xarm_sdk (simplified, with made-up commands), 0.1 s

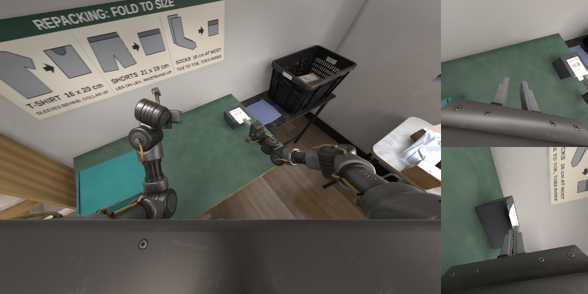R 703 -142 78, 86 50 -8, 7 4 100, 0. L 578 205 229, 64 -1 -77, -2 -100 -1, 24. Base. Head 0 57. Camera 120 0 711, 54 0 -84, 0 -100 0
right.set_servo_cartesian([703.2, -142.0, 78.0, 94.6, -0.1, 120.2])
right.set_gripper_position(1)
left.set_servo_cartesian([577.9, 205.5, 229.4, -179.5, -39.9, -1.2])
left.set_gripper_position(189)
base.move(0.0, 0.0, 0.0)
head.move(0.0, 57.4)

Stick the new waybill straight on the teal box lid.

right.set_servo_cartesian([703.9, -141.0, 85.1, 97.6, -0.1, 120.2])
right.set_gripper_position(15)
left.set_servo_cartesian([577.9, 205.3, 229.5, -179.5, -39.9, -1.3])
